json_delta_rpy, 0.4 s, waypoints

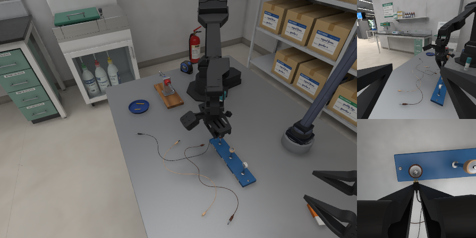R 266 -151 67, -6 1 -100, 14 99 0, 6. L 291 183 236, 37 -92 -10, -93 -36 -6, 66. Camera 606 240 626, -34 -66 -68, -86 50 -6

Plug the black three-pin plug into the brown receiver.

{"right": {"position": {"x": 1.6, "y": 0.6, "z": 0.9}, "rotation": {"roll": 0.2, "pitch": -0.1, "yaw": 0.1}, "grip": 0.03}, "left": {"position": {"x": 0.3, "y": -0.2, "z": 0.1}}}
